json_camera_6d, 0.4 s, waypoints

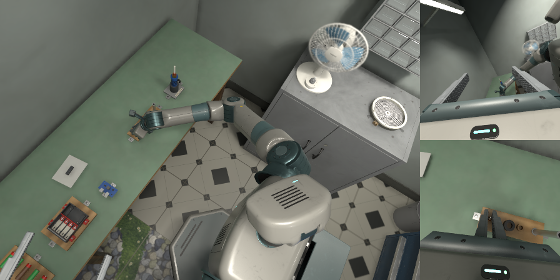R -377 -51 1355, -57 12 81, 42 -81 42, 11. L -256 201 496, 24 -84 48, 86 41 29, 128. Base. Camera 2094, 13 -40 -91
{"right": {"position": [-0.377, -0.051, 1.355], "rotation": [-0.703, -0.580, -0.411, 0.419, -0.805, 0.419], "gripper": 0.011}, "left": {"position": [-0.256, 0.201, 0.496], "rotation": [0.444, -0.347, -0.826, 0.864, 0.411, 0.292], "gripper": 0.128}, "base": [0.000, 0.000, 0.000]}

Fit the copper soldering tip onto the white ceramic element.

{"right": {"position": [-0.358, -0.097, 1.301], "rotation": [-0.714, -0.571, -0.404, 0.413, -0.811, 0.416], "gripper": 0.000}, "left": {"position": [-0.256, 0.201, 0.496], "rotation": [0.445, -0.347, -0.826, 0.863, 0.412, 0.293], "gripper": 0.128}, "base": [0.000, 0.000, 0.000]}
